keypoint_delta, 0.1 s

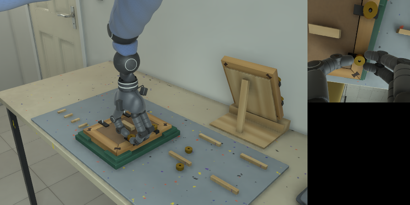R -81 551 857, 0 100 0, 77 0 -64, 22, tips 0 -23 159, 15 21 160, -15 21 160. Base. Camera 614, -1 44 90, 100 1 0

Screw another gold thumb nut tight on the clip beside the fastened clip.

R499500499486500485512501515t500500500i500500500m500500500 B500500500
